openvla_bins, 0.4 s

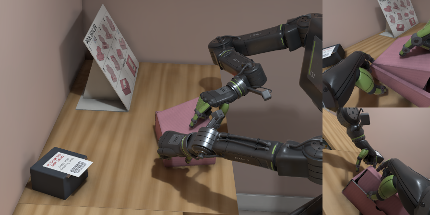R 129 57 1506, -42 88 23, -78 -22 -59, 46, tips 15 7 125, 15 92 126, 6 44 74, -10 40 66, -21 39 59. L 39 134 1469, 3 51 86, 86 42 -28, 49, tips 15 -2 124, 15 -90 126, 6 -44 74, -10 -40 66, -21 -39 59. Base. Camera 872, 3 -88 -48

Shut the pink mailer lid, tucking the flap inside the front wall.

134 129 131 138 138 112 137 129 128 128 128 126 128 128 128 128 128 128 128 128 128 128 128 128 128 128 128 128 131 128 128 128 127 126 128 128 128 128 128 128 128 128 128 128 128 128 128
